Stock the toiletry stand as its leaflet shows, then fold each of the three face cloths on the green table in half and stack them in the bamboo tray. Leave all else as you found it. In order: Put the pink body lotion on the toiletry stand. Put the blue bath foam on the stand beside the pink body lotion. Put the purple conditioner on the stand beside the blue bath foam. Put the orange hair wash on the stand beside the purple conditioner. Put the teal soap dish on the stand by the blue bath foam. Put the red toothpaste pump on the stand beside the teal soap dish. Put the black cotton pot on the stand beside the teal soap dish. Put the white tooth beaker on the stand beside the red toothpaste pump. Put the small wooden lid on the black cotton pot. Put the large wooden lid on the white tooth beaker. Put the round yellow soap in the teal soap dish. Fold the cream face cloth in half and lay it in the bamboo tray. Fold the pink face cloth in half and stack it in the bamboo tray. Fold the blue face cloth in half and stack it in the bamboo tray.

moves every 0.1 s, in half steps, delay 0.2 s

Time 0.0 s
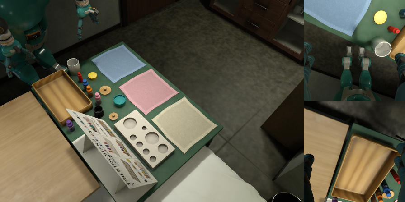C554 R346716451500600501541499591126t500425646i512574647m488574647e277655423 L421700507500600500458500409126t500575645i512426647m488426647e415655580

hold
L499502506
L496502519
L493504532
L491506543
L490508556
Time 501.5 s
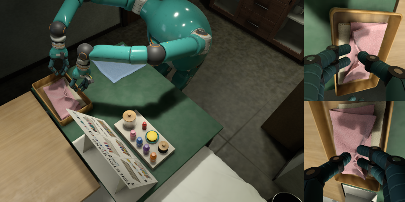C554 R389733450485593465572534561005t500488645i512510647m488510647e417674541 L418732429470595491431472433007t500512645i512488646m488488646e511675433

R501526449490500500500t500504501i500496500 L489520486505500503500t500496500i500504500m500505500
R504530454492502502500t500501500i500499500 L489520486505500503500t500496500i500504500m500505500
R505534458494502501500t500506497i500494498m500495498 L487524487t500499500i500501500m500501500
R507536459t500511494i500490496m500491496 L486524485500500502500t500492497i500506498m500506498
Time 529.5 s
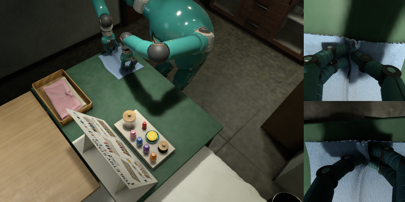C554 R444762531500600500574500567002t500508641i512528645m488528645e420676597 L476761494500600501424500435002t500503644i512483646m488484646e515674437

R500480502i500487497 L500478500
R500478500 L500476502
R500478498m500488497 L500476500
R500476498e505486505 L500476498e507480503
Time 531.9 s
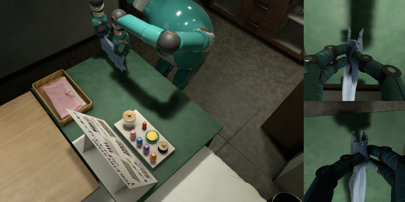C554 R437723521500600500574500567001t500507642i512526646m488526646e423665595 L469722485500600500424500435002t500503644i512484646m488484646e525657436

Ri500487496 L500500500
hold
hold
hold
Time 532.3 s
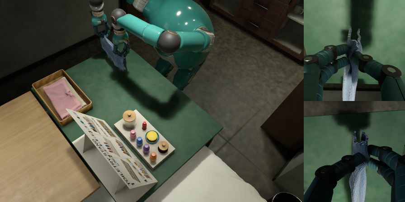C554 R437723521500600500574500567002t500507641i512526646m488526646e423665595 L469722485500600500424500435002t500503644i512484646m488484646e525657436

hold
hold
hold
hold
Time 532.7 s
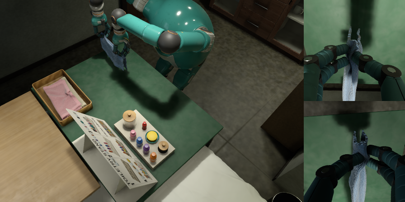C554 R437723521500600500574500567001t500507642i512526646m488526646e423665595 L469722485500600500424500435002t500503644i512484646m488484646e525657436

hold
hold
hold
hold
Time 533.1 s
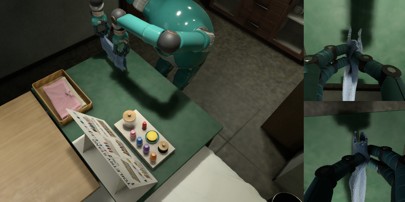C554 R437723521500600500574500567001t500507641i512526646m488526646e423665595 L469722485500600500424500435002t500503644i512484646m488484646e525657436

hold
hold
hold
hold
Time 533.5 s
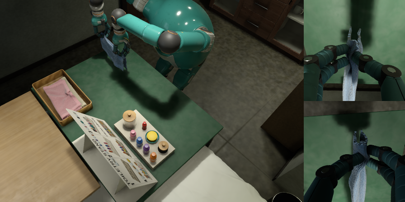C554 R437723521500600500574500567001t500507642i512526646m488526646e423665595 L469722485500600500424500435002t500503644i512484646m488484646e525657436

hold
R495496495498500502500 L492498494
R487494487 L485496487498500502500
R476490475497498505500 L477494479495498505500
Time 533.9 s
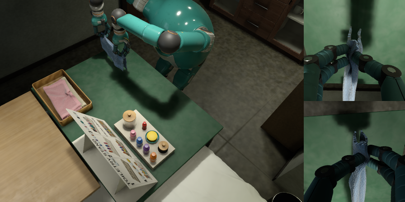C554 R436723520500600499574501567001t500507641i512526646m488526646e423665595 L468722485500600500424500435002t500503644i512484646m488484646e525657436

R465488465494498508500 L467490471494498508500
R457486456492498508500 L456488461492498510500
R452486451492498508500 L449488456492498510500e495496507
R449486446490498510500 L446488451492498512500
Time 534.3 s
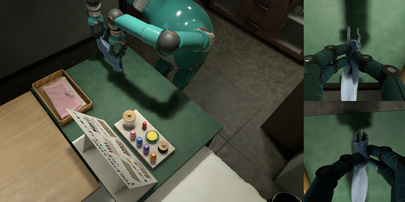C554 R429720513495600495573506568001t500507642i512526646m488526646e422664591 L461720479495600496425494434002t500503644i512484646m488484646e524657437

R446486443489498513500e498490466 L445488449491500512500
R446488443489500513500e498490466 L447492448491500512500
R448490444490500510500 L447494448491498512500
R448494444490500510500 L447496446491498512500
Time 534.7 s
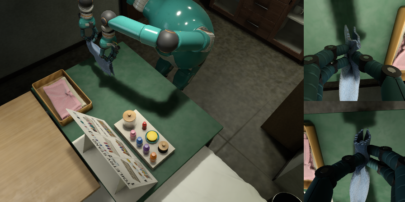C554 R418717501488599488571517568001t500507641i512526646m488526646e421662583 L449718468487599490426484434002t500503644i512484646m488485646e523658438

R448498442489500513500 L448500444491498512500
R445498441489500513500 L447498440489498515500
R445498437487500513500 L446498434489500517500
R444498433487500513500e501500459 L444498433489500517500
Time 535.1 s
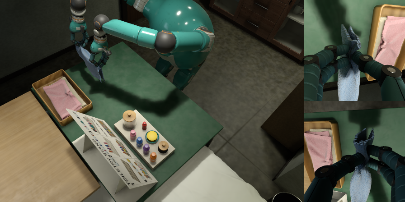C554 R406716488480596481570527566002t500507642i512526646m488526646e420663575 L437717456478596483429473435002t500504644i512484646m488485646e520660439

R444498433487500513500 L443500431489500515500
R444498435487500515500 L443500431489500517500
R443500437487500515500 L444500435489498517500
R447500440487500513500 L449500440489498515500
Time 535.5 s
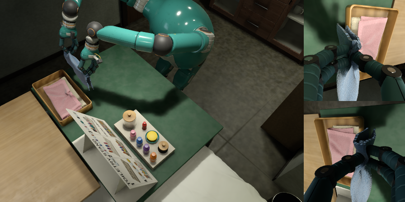C554 R394716474471592473566540563002t500507642i512526646m488526646e420664565 L424717441467592477433460437002t500504644i512485646m488485646e517665439

R450502444487500513500 L452500443489500515500
R454504449489500513500 L455502447489500517500
R454504451489500513500 L456506451491498516500
R454508451487500513500 L456510453491498514500
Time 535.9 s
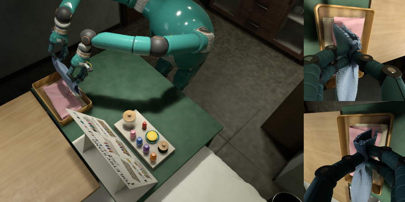C554 R383716461463586465562551559002t500507642i512526646m488526646e420667556 L414717429458586471438449440002t500504644i512485646m488485646e513670441

R452512453487500513500 L457516454489498515500
R458516458489500513500t500511492 L460516458489498515500
R462516461491500512500e505516470 L464518461491498512500
R468518468492500510500e506512474 L471518470492498512500
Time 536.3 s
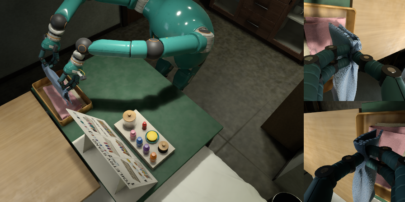C554 R373718451456579458557561555002t500507642i512526646m488525646e421672548 L404720419450579465445439443002t500504644i512485646m488486646e508677445

R476516475492500508500e501516479 L479518478494500510500
R482516484493500506500e500514490 L484516485495500507500
R487516489495500505500e498514492 L490518490495500505500
R490520490e501514494 L492520494
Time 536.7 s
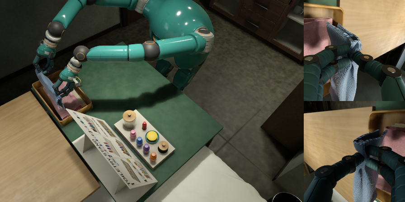C554 R367722445451574453554567551002t500507642i512525646m488525646e421675543 L399723414445574461449433445002t500504644i512485646m488486645e505682448

R492520492498500502500 L494520493497498503500
R492514494497500503500 L495516495
R495512497 L498514498
hold
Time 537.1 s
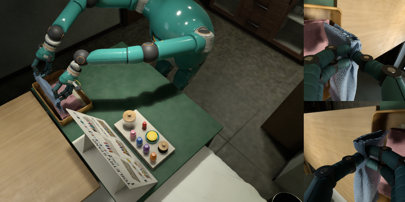C554 R365726443450572452552569550002t500507642i512525646m488525646e421678542 L398727412444572459451431446002t500504644i512485646m488486645e504685449

hold
hold
hold
hold
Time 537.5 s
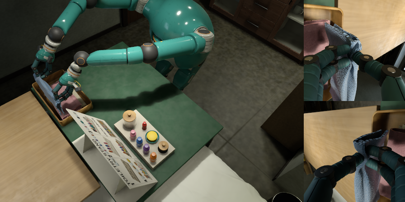C554 R365726443450572452552570550002t500507642i512525646m488525646e421678542 L397728412444572459451431446002t500504644i512485646m488486645e504686449

hold
hold
hold
hold
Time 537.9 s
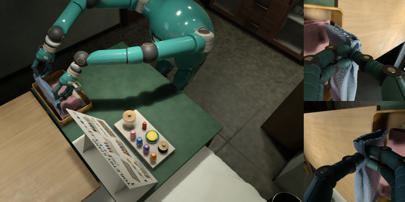C554 R365726443450572452552570550002t500507642i512525646m488525646e421678542 L397728412444572459451431446002t500504644i512485646m488486645e504686449

hold
hold
R497506497 L497504497498500502500
R494510493 L495510495497500503500
R494516493498500502500 L492516494497500503500
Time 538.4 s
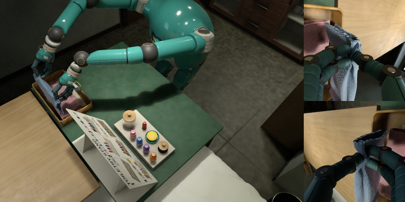C554 R365726443450572452552570550002t500507642i512525646m488525646e421679541 L397728412444572459451431446002t500504644i512485646m488486645e504686449

R492516494 L492516494497500505500
R496516499 L497516497
R502512500 L502514500
R505510505 L505510503
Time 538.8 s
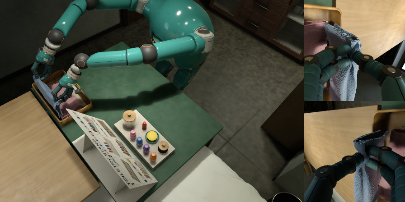C554 R363730442449571451551570549002t500507642i512525646m488525646e421681540 L396731411442569458453429448001t500504644i512485646m488486645e504688449

R506510507 L505508505
R508508508 L506506509
R510508510 L509506510
R513504513 L513506511502500498500
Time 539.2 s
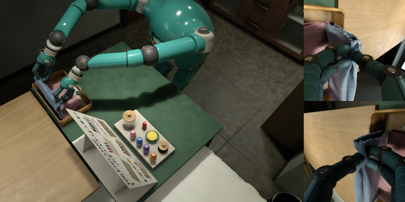C554 R365732443449571451551571549002t500507642i512525646m488525646e420681542 L397733412441569458453428448001t500504644i512485646m488486645e505687446

R516504517 L515506513503500495500
R516506517502500498500 L515504513
R516508515 L514506515503500497500
R513508511502500498500 L513510511503500497500
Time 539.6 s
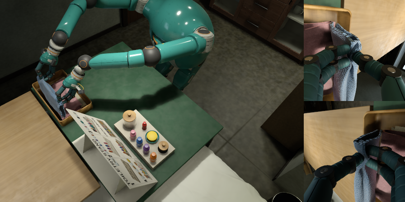C554 R368733446449571451551570549002t500507642i512525646m488525646e419679546 L400735414443571458452430447001t500504644i512485646m488486645e508685443

R512510509503500497500 L511512512503502497500
R510512510503500497500 L510514510503502497500
R510516510503500497500 L509514510503500497500
R509518510503500497500 L509516510503500495500
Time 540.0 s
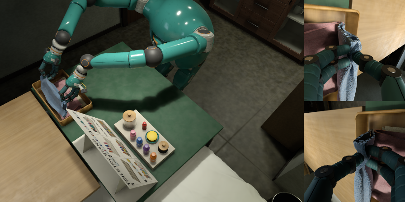C554 R371735448451573453553568550002t500507642i512525646m488525646e419679548 L402737417444573460450432446001t500504644i512485646m488486645e510684441

R510518508505500495500 L508518508503500495500
R510518508507500494500 L508518506505500495500
R510518508506500492500 L508518506506502492500
R508518508508500490500 L508518506510502490500
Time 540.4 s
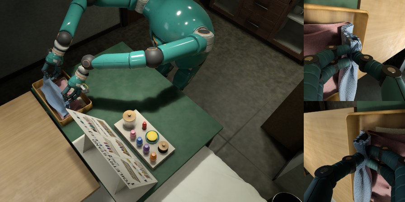C554 R373739451453576455555565552001t500507642i512525646m488525646e418680548 L404740419446575462448435444001t500504644i512485646m488486645e510685440

R506518507510500490500 L508518506510502490500
R508520506512500489500 L505518505510500490500
R508520506512500489500 L505518505510500490500
R507518505511500487500 L505520505511502487500
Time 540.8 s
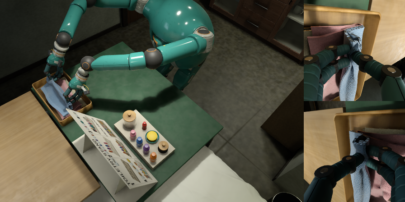C554 R374743452458582460559558556001t500507642i512525646m488525646e419681547 L406744421451581468443443441001t500504644i512485646m488486646e508687441

R507518505511500485500 L505520505513502487500
R508520506513500485500 L505520505513502487500
R506520507513500487500 L505518505511502487500
R503516503510500490500 L503514503509502488500
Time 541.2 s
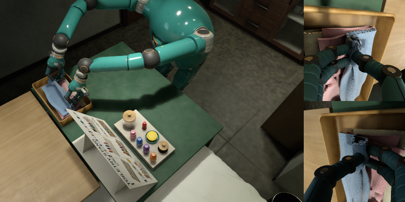C554 R376747454467589468564547561001t500507641i512526646m488525646e420684542 L407749422459588476438454437001t500504644i512485646m488485646e505692447

R502510502506500492500 L505512505506500490500e461532591
Rt500510493e504498491 L507508505503500495500e476522559
R502502502502500500500
hold
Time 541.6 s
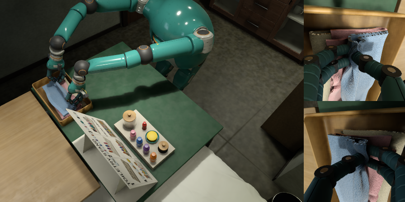C554 R377751455473593474567538564001t500507641i512526646m488525646e421686539 L408752423466592482434463435001t500503644i512485646m488485646e498698461

L500502500
hold
hold
hold
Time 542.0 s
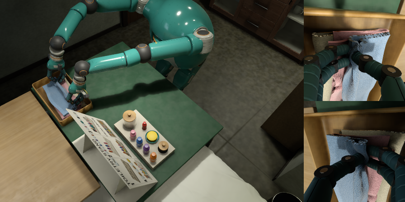C554 R377751455473593474567537564001t500507641i512526646m488525646e421685539 L409752423466592482434463435001t500503644i512485646m488485646e498698462

R498500500
hold
hold
hold
R502498502 L498496500e513486468
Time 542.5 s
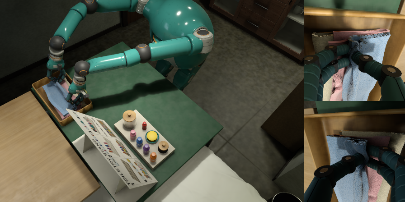C554 R377751455473593474567537564001t500507641i512526646m488525646e421685539 L409752423466592482434463435001t500503644i512485646m488485646e498698462

R503498503 L498496502e527476440
R505498505 L504496501500500502500e529476436
R508500506 L508500506500500502500
R506498507 L506496507
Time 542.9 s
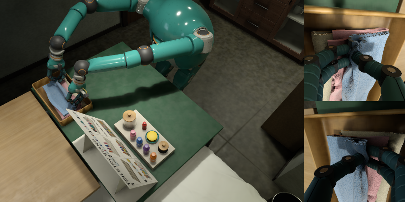C554 R378751456473593474567537564001t500507641i512526646m488525646e420685540 L409752423466592482434462435001t500503644i512485646m488485646e502695452

R506502507 L505502505
L502498502
L502498500500500500500
hold
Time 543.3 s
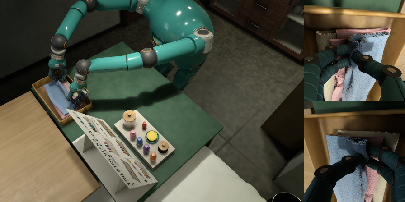C554 R379750457473593474567538564001t500507641i512526646m488525646e420684541 L410751424465592482434462435001t500503644i512485646m488485646e504693448

L500500500
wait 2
Rt500507495i500489497 Lt500487492i500513495m500513495
Rt500492501i500492499m500492499 Lt500499498i500505498m500505498
Rt500476504i500495501m500495501 Lt500513501i500497500m500497500
Rt500473504i500497501m500498501 Lt500518502i500494501m500494501
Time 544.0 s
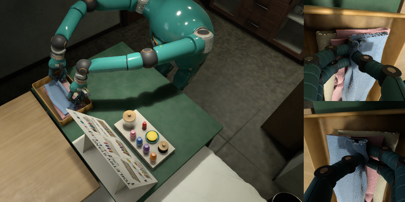C554 R379750457473593474567537564002t500506641i512525646m488525646e420684541 L410751424465592482434462435002t500504644i512485646m488485646e504692448

Rt500474502m500500501 Lt500518502i500493501m500493501
Rt500487500 Lt500510501i500496501
Rt500496500 Lt500503500m500498500
Lt500499500
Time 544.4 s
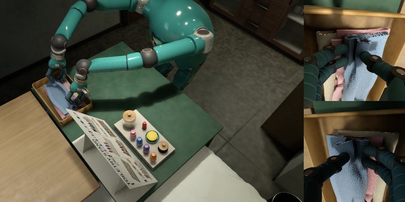C554 R379750457473593474567537564027t500477645i512522647m488522647e420684541 L410751424465592482434462435025t500522646i512480647m488480647e504692448

hold
Rt500502499i500497499m500497499 L500498500
Rt500505499i500494499m500494499
Rt500506498m500494498 L500498500
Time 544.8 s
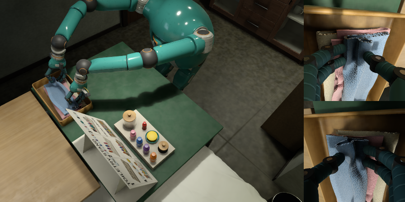C554 R379750457473593474567537564028t500476645i512521646m488522647e420684541 L410751424465592482434462435026t500522646i512479647m488479646e504692448

Rt500504499m500496499 L500498500
Rm500498500
Rt500499501m500500501
Ri500501501
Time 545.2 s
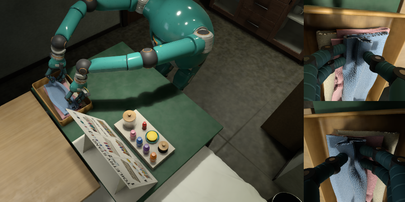C554 R379750457473593474567537564018t500481644i512516646m488516646e420684541 L410750424465592482434462435026t500522646i512479647m488479646e504692448

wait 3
R500500502503500497500t500499501 L500500500502500500500
R502500502505500495500 L502500502506500499500
R505500503510500490500 L503500503510500498500
R505502505513500487500 L505500503511502495500
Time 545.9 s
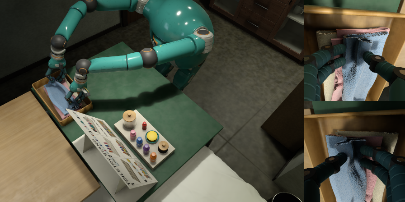C554 R379750457475594476568535564020t500479645i512517647m488517646e420684540 L410750424465592483434463435026t500522646i512479647m488479646e504693448

R508502506515500484500i500499500 L507500505513502495500
R508502508515500484500 L508498506515502494500
R510498508513500485500t500501500 L510496508516502496500
R510496510513500485500t500498500i500505500m500505500 L513494511514502497500
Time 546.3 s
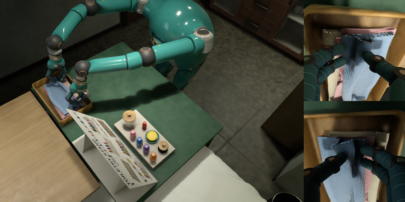C554 R381751458485598486571521567020t500479646i512517647m488517646e423686533 L411750425468595493432472432026t500522646i512479647m488479646e501695454

R510492510513500487500 L514488509511502495500
R514492509513500487500i500505500 L513486511511502495500
R515490511510500490500 L513486513511502495500
R515492513508500490500 L513490513511502495500
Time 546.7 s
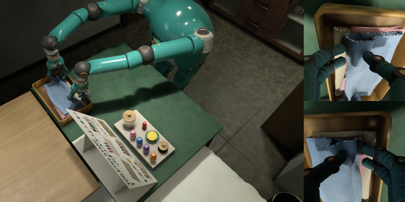C554 R383749461495600495572507569026t500478646i512521647m488521646e428689526 L414748428471596502430480431026t500522646i512479647m488479646e501694454

R514492515506500492500 L513492513509504496500e511494477
R514494515507498494500 L514494515507504494500e520492469
R514494515 L516494515505502495500e520492463
R516498515 L516496517505500495500
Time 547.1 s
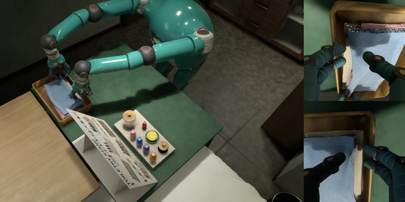C554 R386748464501600501572499569027t500477646i512522647m488521646e428688526 L417746431474596509428487432026t500522646i512479647m488479646e503692450

R516498517 L516496517
R518498516 L519498518503502497500
R518486514497502503500 L518488516500502498500
R516476517494500508500 L516478517494500499500
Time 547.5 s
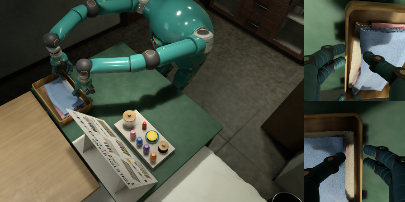C554 R390747467501600501572498569027t500477646i512522647m488521646e424685533 L421745435477597512427491432026t500522646i512479647m488479646e508691442

R517464519490500510500 L516464517490498502500
R516460517488500511500 L516460517488498503500
R513462511488500511500 L513464511490498502500
R510472508492500508500 L508472508492498500500
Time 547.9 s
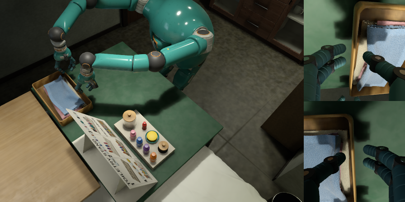C554 R393740471494600495572508569027t500477646i512522647m488521646e420677545 L425739438476597505428486432026t500522646i512479647m488479646e514685435

L503486503
R500496502498500500500
hold
R500500500
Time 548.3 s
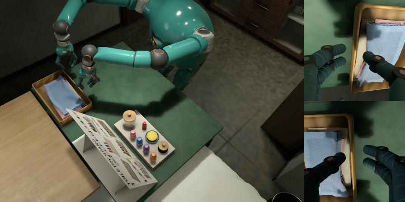C554 R395737472490599490572514568027t500477646i512522647m488521646e419675550 L426735439476597501429483432026t500522646i512479647m488479646e514682435

hold
hold
hold
R502500500
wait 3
R497504497502500500500t500491500i500508500m500509500
R493508495t500484500i500516500m500517500
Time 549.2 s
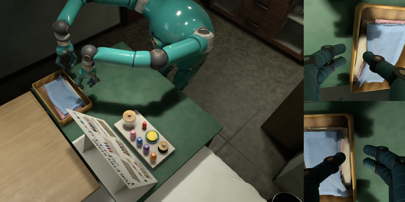C554 R395737472490599490572514568027t500477646i512522647m488521646e419675550 L426735439476597501429483432026t500522646i512479647m488479646e514682435

R488514492503500497500t500485500
R484520491503500495500
R483524489503500495500m500504500
R481526490503500495500
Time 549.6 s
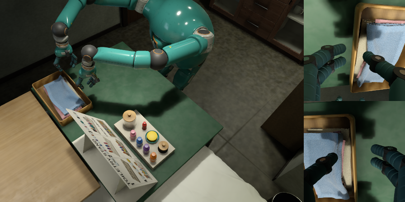C554 R393739470492599492572511569057t500462646i512536647m488537646e420677546 L426735439476597501429483432026t500522646i512479647m488479646e514682435

R484526491503500497500
R488528494503500497500
R494528499
R497530503
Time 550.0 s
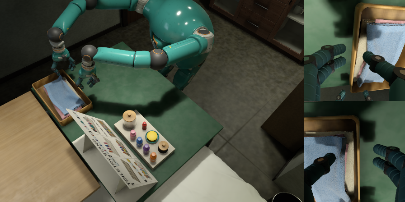C554 R389745469495600495572507569059t500461646i512538647m488538646e421681541 L425735439476597501429483432026t500522646i512479647m488479646e514682435

R497530505
R499530506
R503524505
R505518505
